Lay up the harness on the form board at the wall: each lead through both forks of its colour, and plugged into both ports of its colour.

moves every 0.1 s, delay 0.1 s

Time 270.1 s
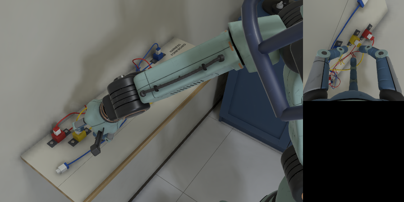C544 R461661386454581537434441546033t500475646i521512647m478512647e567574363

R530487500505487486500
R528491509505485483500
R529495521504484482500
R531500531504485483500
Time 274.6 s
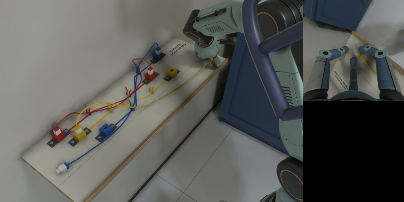C544 R558677486536581546450559436030t500477647i520512646m480511646e567581389

hold
hold
hold
hold
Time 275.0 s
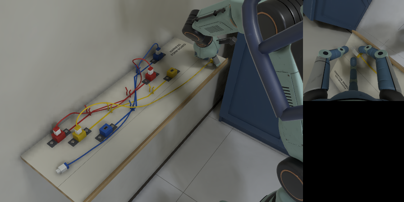C544 R557677486536581546450559436029t500477647i520512646m480511646e566582389

hold
hold
hold
hold
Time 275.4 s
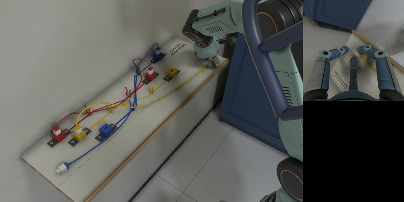C544 R557677486536581546450559436029t500477647i520512646m480511646e567582389

hold
hold
R498500498501500499500t500503499i498498499m503499499
R497500496502501498500t500507497i492495497m508496497
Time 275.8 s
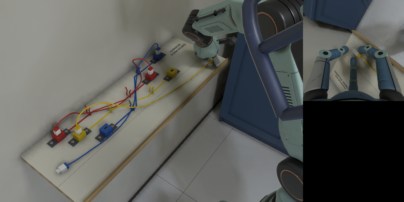C544 R557677486536581547450559436029t500477647i520512646m480511646e567582389

R496501492503502497500t500503499i497498499m503499499
R496503490504503497500t500505498i493496497m506496497
R495503490504503497500t500497502i503502502m496502502
R496503492503502497500
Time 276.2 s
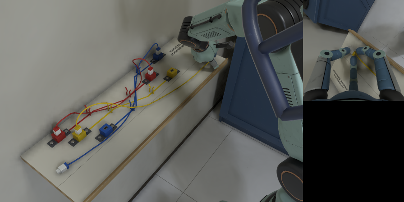C544 R556677483541577549451564441016t500483645i514508644m486508644e565581388

R497504495502501498500
R499504498i503502501
Ri503504502m498504502
R500503499500500500500i504505502m497505502
